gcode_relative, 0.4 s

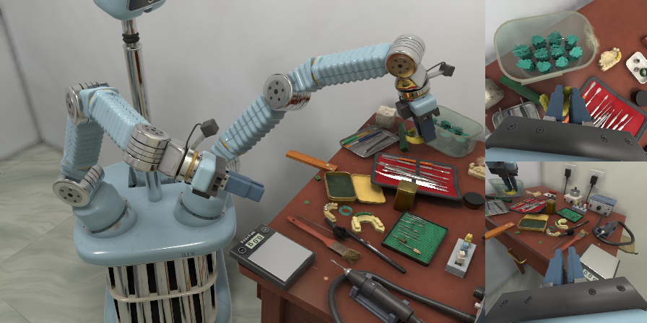R 511 238 949, 24 88 -40, 95 -12 30, 11. L 336 690 921, 3 43 -90, 100 -1 3, 16. Camera 1174 104 1506, -80 13 -58, 17 99 -1

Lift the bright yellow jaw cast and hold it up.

T1 G91 G1 X-84.2 Y48.9 Z15.6 A13.8 B7.9 C7.0 S25.3
T2 G91 G1 X14.7 Y-89.6 Z18.3 A-1.1 B0.6 C0.0 S0.3
